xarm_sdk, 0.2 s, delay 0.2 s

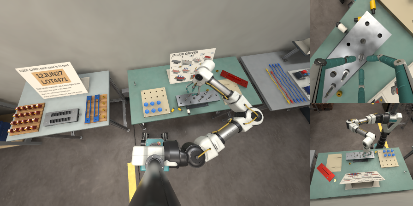R 518 -319 141, -9 2 -100, 92 37 -8, 33, tips 0 -22 199, 19 11 199, -21 12 199. Base. Camera 99 -9 959, 36 1 -93, 1 -100 -1
arm.set_servo_cartesian([518.0, -318.8, 140.9, -175.6, -3.0, 111.9])
arm.set_gripper_position(159)
arm.move_thumb(0.0, -22.4, 199.1)
arm.move_index(19.3, 10.6, 198.9)
arm.move_middle(-20.5, 12.1, 199.4)
base.move(0.0, 0.0, 0.0)

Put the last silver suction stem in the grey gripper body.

arm.set_servo_cartesian([517.7, -318.1, 176.0, -175.4, -3.0, 111.9])
arm.set_gripper_position(161)
arm.move_index(19.8, 11.2, 199.3)
arm.move_middle(-20.9, 12.5, 199.5)
base.move(0.0, -0.1, 0.0)
